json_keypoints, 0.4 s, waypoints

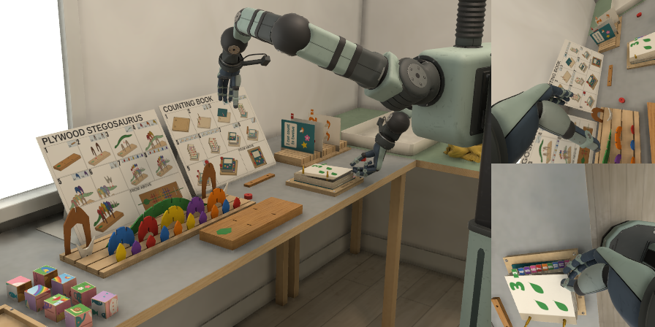R 493 -88 57, 66 64 -38, -24 -30 -92, 7, tips 12 29 105, 21 48 105, 5 49 105, -8 36 47. L 530 373 325, -1 0 -100, -91 41 1, 81, tips 13 10 103, 18 -89 104, 3 -89 105, -11 -90 102. Base. Camera -914 1408 694, 76 -57 -30, -60 -80 0
{"right": {"points": [413.7, -165.4, 103.3, 496.3, -83.9, 69.7, 489.9, -92.1, 45.0], "thumb": [11.7, 29.0, 104.8], "index": [21.0, 47.9, 105.2], "middle": [4.6, 48.9, 105.1], "ring": [-8.3, 35.9, 47.0]}, "left": {"points": [531.0, 372.3, 444.5, 484.5, 393.3, 324.9, 576.3, 352.2, 324.2], "thumb": [12.6, 10.3, 103.3], "index": [17.8, -89.0, 104.3], "middle": [3.4, -89.5, 105.3], "ring": [-10.6, -90.1, 102.1]}, "base": [0.0, 0.0, 0.000]}

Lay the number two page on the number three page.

{"right": {"points": [423.1, -202.1, 124.7, 505.2, -122.2, 86.7, 500.0, -132.6, 62.9], "thumb": [11.8, 28.8, 104.9], "middle": [5.0, 49.0, 105.0], "ring": [-8.3, 33.9, 52.0]}, "left": {"points": [529.6, 372.4, 444.8, 484.6, 393.2, 324.5, 576.2, 351.6, 325.2]}, "base": [0.1, 0.1, 0.001]}
